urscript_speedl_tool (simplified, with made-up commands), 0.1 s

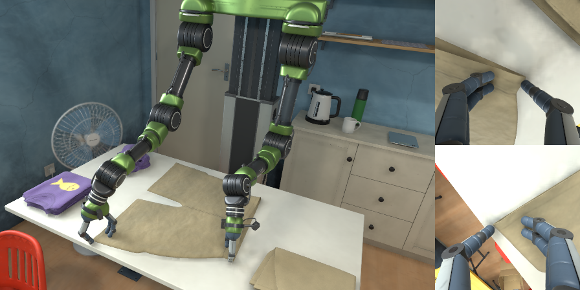R -355 780 856, 4 100 3, 74 -5 67, 45, tips 0 -31 145, 12 31 147, -12 31 147. L 101 780 820, 0 100 4, -3 4 -100, 45, tips 0 32 145, 12 -30 147, -12 -30 147. Base. Camera 798, 3 42 91, 100 -7 0

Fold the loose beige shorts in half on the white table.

right: speedl(in_tool([0.000, 0.000, 0.000, 0.00, 0.00, 0.00]), a=5)
right: rq_move(183)
right: set_thumb([0.000, 0.000, 0.000])
right: set_index([0.000, 0.000, 0.000])
right: set_middle([0.000, 0.000, 0.000])
left: speedl(in_tool([0.000, 0.000, 0.000, 0.00, 0.00, 0.00]), a=5)
left: rq_move(184)
left: set_thumb([0.000, 0.000, 0.000])
left: set_index([0.000, 0.000, 0.000])
left: set_middle([0.000, 0.000, 0.000])
set_base([0.000, 0.000, 0.00])
